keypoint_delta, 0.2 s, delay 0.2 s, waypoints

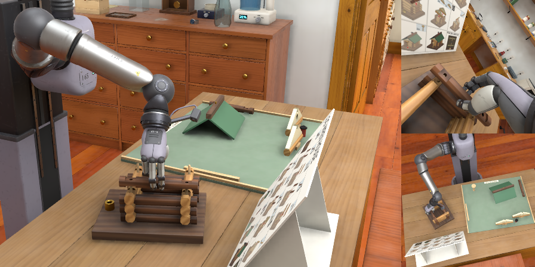R -80 520 980, 0 100 0, -7 0 -100, 15, tips 13 24 104, 21 52 105, 5 52 105, -9 37 47. Base. Camera 643, 1 38 92, 100 -2 0

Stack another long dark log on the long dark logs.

R497519502504500484506500512t501511497i498495499m500494498r500500500 B500500500
